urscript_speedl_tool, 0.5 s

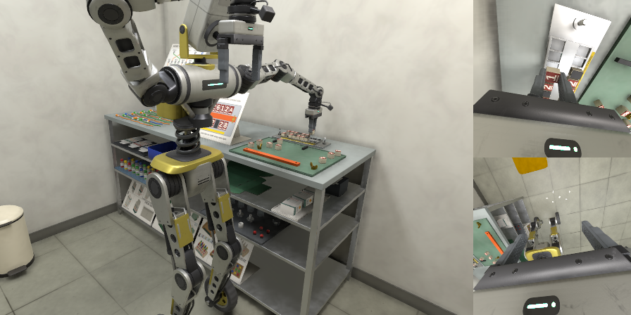R 12 59 750, 0 100 0, -64 0 -76, 110. L 429 406 1627, 0 100 0, -63 0 -78, 25. Base. Camera 1326, 1 34 94, 100 -2 0

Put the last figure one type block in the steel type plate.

speedl(in_tool([0.000, 0.000, 0.000, 0.00, 0.00, 0.00]), a=5) # right
rq_move(0) # right
speedl(in_tool([0.000, -0.002, 0.009, -0.01, 0.00, 0.01]), a=5) # left
rq_move(221) # left
set_base([0.000, 0.000, 0.000])
